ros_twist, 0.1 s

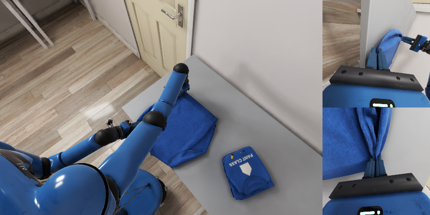R 694 -261 15, 0 1 -100, 55 83 1, 7. L 425 -92 27, 66 -43 -62, 52 -33 79, 7. Base. Camera 150 -413 985, 39 22 -90, 31 -95 -9

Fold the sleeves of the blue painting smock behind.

right_twist: {linear: {x: -0.005, y: -0.015, z: 0.021}, angular: {x: 0.08, y: 0.00, z: -0.01}}
right_gripper: {position: 0.007}
left_twist: {linear: {x: -0.002, y: 0.000, z: 0.017}, angular: {x: 0.32, y: -0.40, z: -0.35}}
left_gripper: {position: 0.006}
cmd_vel: {linear: {x: 0.000, y: 0.000}, angular: {z: 0.00}}
